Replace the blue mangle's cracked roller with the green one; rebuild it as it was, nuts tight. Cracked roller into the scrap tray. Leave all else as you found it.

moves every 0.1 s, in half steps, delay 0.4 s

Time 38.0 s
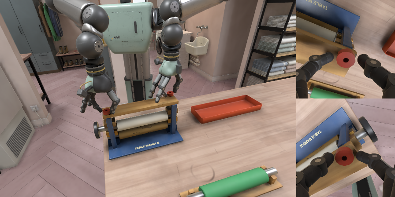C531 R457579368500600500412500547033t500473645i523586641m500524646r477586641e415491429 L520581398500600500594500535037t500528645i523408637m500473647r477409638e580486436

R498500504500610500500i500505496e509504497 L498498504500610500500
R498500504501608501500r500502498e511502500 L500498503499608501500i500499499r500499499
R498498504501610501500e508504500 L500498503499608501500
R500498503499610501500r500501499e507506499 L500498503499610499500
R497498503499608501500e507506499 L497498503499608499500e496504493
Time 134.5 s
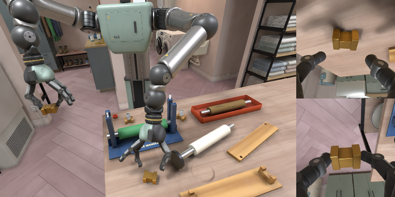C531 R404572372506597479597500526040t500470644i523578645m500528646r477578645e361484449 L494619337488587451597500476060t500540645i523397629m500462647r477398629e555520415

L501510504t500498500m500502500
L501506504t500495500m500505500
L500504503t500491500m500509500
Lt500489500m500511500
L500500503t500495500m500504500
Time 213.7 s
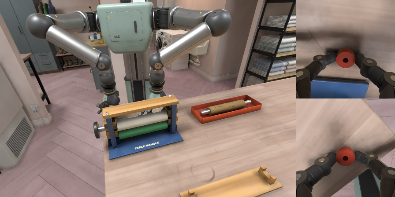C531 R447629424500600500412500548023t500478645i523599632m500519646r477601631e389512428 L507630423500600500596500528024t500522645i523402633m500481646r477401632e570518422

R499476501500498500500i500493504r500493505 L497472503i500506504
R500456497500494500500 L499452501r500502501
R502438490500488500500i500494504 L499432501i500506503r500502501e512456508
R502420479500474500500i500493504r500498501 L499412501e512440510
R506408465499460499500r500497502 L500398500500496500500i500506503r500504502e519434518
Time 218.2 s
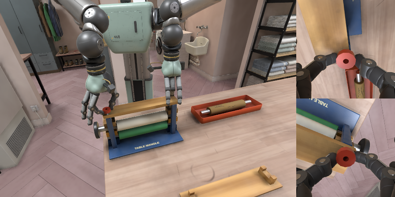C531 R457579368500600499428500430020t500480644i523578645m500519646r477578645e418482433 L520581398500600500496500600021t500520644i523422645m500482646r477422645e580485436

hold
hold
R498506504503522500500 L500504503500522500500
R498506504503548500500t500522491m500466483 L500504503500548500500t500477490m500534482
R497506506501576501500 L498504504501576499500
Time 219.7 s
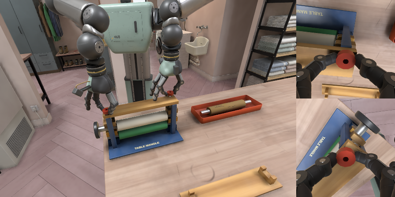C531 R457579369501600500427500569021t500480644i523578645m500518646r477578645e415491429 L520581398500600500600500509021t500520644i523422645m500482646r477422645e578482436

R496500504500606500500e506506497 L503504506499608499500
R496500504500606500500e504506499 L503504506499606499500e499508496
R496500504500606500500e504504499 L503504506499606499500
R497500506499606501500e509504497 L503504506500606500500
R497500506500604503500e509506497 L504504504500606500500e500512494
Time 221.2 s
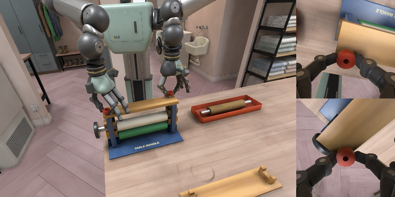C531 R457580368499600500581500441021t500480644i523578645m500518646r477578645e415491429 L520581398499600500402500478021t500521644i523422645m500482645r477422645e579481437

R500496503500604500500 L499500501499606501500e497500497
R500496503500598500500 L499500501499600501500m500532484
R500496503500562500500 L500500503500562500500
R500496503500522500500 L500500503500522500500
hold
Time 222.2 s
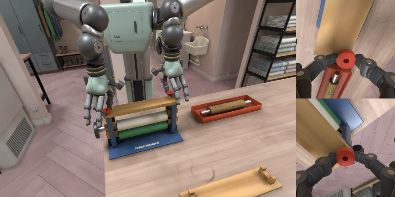C531 R457580369500600500467500406021t500480644i523578645m500518646r477578645e415494428 L520581398499600500451500587021t500521644i523422645m500482646r477422645e578481437

R500498503501434499500 L501500504501434499500
R500498503499404499500t500500499m500500499 L500500506500404500500t500500499m500499500e499508496
R500498503499394499500t500498499m500502499 L501500504500394500500t500502500i500498499m500497500r500498499
R497498503500392500500t500495500i500508496m500506500r500508496 L500498503500390500500t500505500i500491495m500494500r500491495
R497500503500392500500t500495500i500516491r500514493 L497498503501390499500t500505500i500486493r500484491
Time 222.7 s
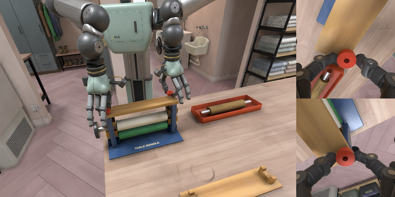C531 R457579368499600501501501400026t500477645i523578645m500520647r477578645e416491429 L520581398500600501425499566025t500523645i523422645m500480646r477422645e579482436

R497500503500390497500t500496500i500517490r500514492 L497500503501392499500t500505500i500482489r500484490e496510493
R496500504501390499500t500499500i500515490r500513491e504498502 L497500503500392500500t500503500i500486491r500489493
R496498504500390500500i500510492r500512491e501506499 L496498504500390500500t500499500i500490492r500492494
R497500506499392499500i500507495e500506497 L496496504501392499500i500494495r500494495
R500498506499392499500e501504499 L497498503501392499500i500496497r500494496
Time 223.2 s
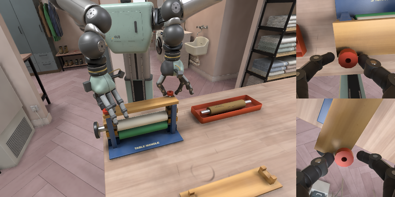C531 R458579368499600500580501440035t500473645i523588640m500525646r477588640e418486431 L521581398499600500402500480035t500528645i523412640m500475646r477411639e581485436

R498498504500390500500r500502498 L497498503501388499500
R497498503500390500500i500501499e507502499 L497498503499390499500i500499499
R498498504501390499500e500508497 L498498504499390499500e492492497
R496500504500392497500e500508497 L497498503500390500500e490486498
R496500504499390499500e501506499 L496498501501388499500i500497497
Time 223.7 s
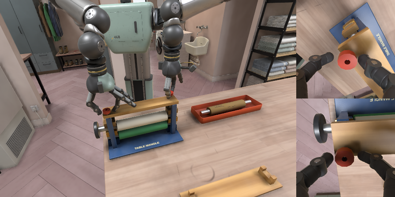C531 R457579369500600499593500538037t500472645i523602630m500526646r477602630e417485431 L520581398500600500467500406037t500528645i523398629m500474646r477399630e581487436

R496498504499390499500e506504497 L497498503501390499500i500497498
R498498504500392500500e509506497 L499498501500392500500e499506496
R500498503500390500500e510504499 L500498503500390500500e494492500
R498500504500390500500e507506499 L500498503500392500500
R496498504499392499500e506506497 L497498503500392500500
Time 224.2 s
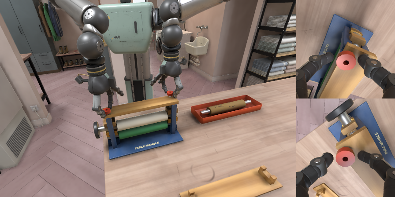C531 R457579369501600500504500600037t500472645i523602629m500526646r477602629e416484431 L520581398501600500572499431036t500528645i523400631m500474646r477398629e580487435

R496500501500392497500e506508497 L496498501500392500500
R496498501500390500500e509508497 L499498501500390500500e499504496
R497498503500390500500e509506497 L499498501500390500500e494490500
R500498503499388499500t500501500m500499500e509506497 L500498503500388500500t500499500m500501500
R497498503499390499500t500505500m500495500e506508497 L498498504501390499500t500496500m500504500
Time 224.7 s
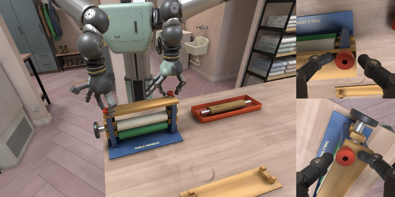C531 R457579369501600500416500555037t500472645i523602629m500526646r477602629e417485431 L520581398500600500596500526036t500528645i523398629m500474646r477398629e581488435

R497498503500396500500t500508500m500492500 L497498503500396500500t500492500m500508500
R497500503500412500500t500510500m500490500 L500498503500412500500t500490500m500510500e500508497
R500498503501442499500t500504499i500499501m500494498r500499501 L500498503500442500500t500497500i500501501m500505499
R498498504500510500500t500508497i500495504m500487495r500495504 L498498504500510500500t500493497i500505504m500513495r500504503
R496500504500574500500t500514494i500494505m500478490r500494505 L497500503500574500500t500487494i500506505m500523490r500506505
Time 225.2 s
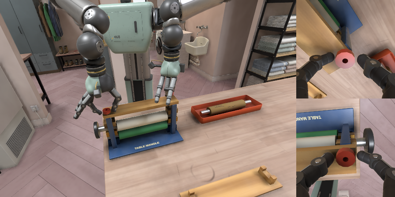C531 R457580368500600501410500456029t500475645i523602629m500522646r477602629e418484432 L520581398500600500527500596030t500525645i523398629m500477646r477398629e581488435

R496498504500606500500t500515494i500494505m500477490r500494505 L497498503500606500500t500486494i500506505m500524489r500506505e490488498
R497498506499610501500t500517494i500494505m500476490r500494505 L496496504500610500500t500485495i500506505m500525490r500506505
R497496506499608501500t500516494i500493505r500494505 L497496506499608501500i500506505r500506505e492488500
R497496506500610500500i500493505r500493505 L497496506499610501500i500507505r500507505
R498498507500608500500i500493504r500493504e497524491 L498498507500608500500i500506504r500507504
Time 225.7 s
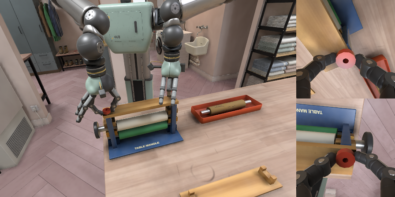C531 R457580368500600501402500478022t500479644i523597634m500519646r477597634e417486431 L520581398500600501549499587022t500521644i523403634m500481646r477403634e581487435

R498496507500610500500i500493504r500495503e504510496 L498498507500610500500
R498496507501610501500i500493504r500494503e510506499 L498498507499610501500i500504502m500525489r500505503
R500498506500610503500i500493504r500493504e510508499 L500498508499610501500i500504502r500507504
R500498506499610501500e507504499 L500498508499610499500
R500496506500610500500i500496502r500495502e506502500 L500498508499610499500i500504502r500504502
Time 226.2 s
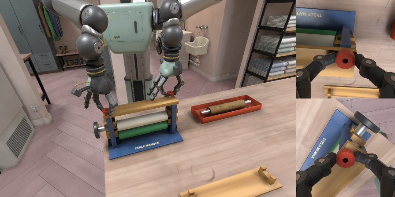C531 R457580368501600500431501572022t500479644i523587640m500519646r477588640e414491429 L520581397500600500600500504022t500520644i523412640m500481646r477413640e580484436

R500496506500608500500e510504499 L501498507500610500500i500504502r500502501
R501498504499608501500e511508498 L501498507500610500500e497504497
R501498504499610501500i500498501r500498501e511506498 L501498507500610500500t500485494i500504502r500502501
R500496503500612500500e513502499 L503498506500610500500
R500498503500610500500e513504499 L503498506499610499500
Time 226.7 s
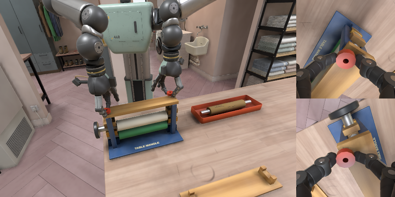C531 R457580369500600500527500596022t500479644i523580644m500519646r477579644e414491429 L520581398500600500553500415022t500521644i523417643m500481646r477419644e579481437

R500498503500608500500e511508498 L504498504499608499500e504514496
R500498503500610500500e511508498 L504498504500608500500
R499498501500610500500e511504498 L503498503500610500500t500483494i500501500m500523490
R499496501499608501500e510504499 L503498503499608501500
R499498501499610501500e511508498 L501498501499608501500e500506497
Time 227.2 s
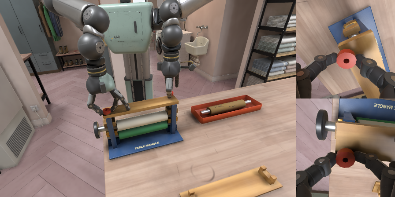C531 R457580369500600500597500525022t500479644i523578645m500519646r477577645e415491429 L520581398500600500454500411022t500522645i523421645m500482646r477421645e579482437

R499498501500610500500e513506499 L501498501499610499500e502514493
R499498501500608500500e510504499 L501498501499608499500
R497498503500610500500e509504497 L501498501500610500500
R496498501500610500500 L499498501500610500500
R496498501500610503500e509514497 L499498501499610501500
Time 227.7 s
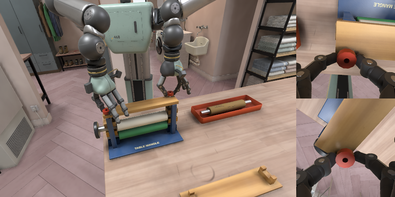C531 R457580369499600500571500429022t500479644i523578645m500518646r477577645e416492429 L520582398500600500400500494022t500522645i523422645m500482646r477421645e579482437

R496498504500602503500 L499498501499600501500
R496498504500564500500 L500498503499564501500
R496498504500522500500
hold
R497496503500500500500 L498498504499500499500
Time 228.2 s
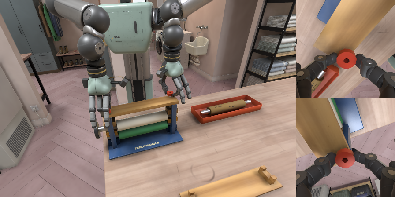C531 R457580368499600500477500403022t500479644i523578645m500518646r477577645e416494428 L521582398499600500442499582022t500521645i523422645m500482646r477421645e578480437

hold
R496498504
hold
Rt500513496m500482493 Lt500488495m500518493
R496496504500494500500t500504499m500494498e510494502 L500498503500494500500t500496499m500506498
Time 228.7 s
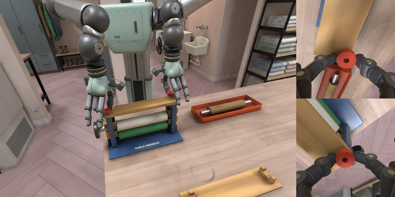C531 R457580368499600501468501405022t500478644i523578645m500518646r477577645e416495428 L521582398500600500451500587022t500521645i523422645m500482646r477421645e578479437

R496496504500486500500t500499500m500501500 L500498503500486500500t500501500m500499500
R498498504500476500500 L498496504500476500500
R498498504500464500500 L497498503501464499500
R498498504499434499500t500499500m500501500 L497498503501436499500t500501500m500500499e497506494
R498498504500406497500t500497500m500503500 L497498503500406500500t500503500m500498500
